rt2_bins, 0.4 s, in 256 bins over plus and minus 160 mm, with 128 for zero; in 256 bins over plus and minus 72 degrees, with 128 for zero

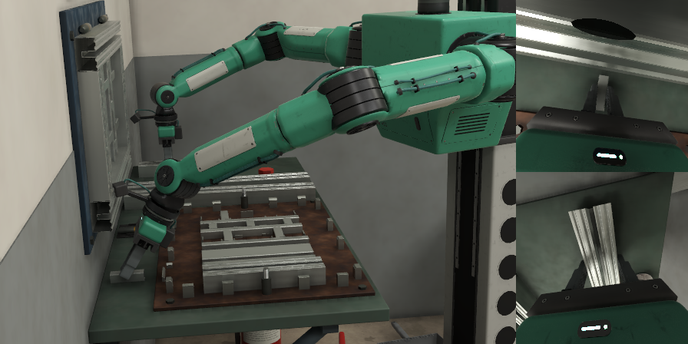R 507 -673 22, 0 0 -100, -31 -95 0, 55. L 819 77 16, 51 -16 -85, -30 -95 0, 18. Base. Camera 1105 1434 563, -37 -89 -26, -92 40 -4

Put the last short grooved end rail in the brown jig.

0 128 128 128 128 128 128 149 121 129 139 128 128 128 233 128 128 128
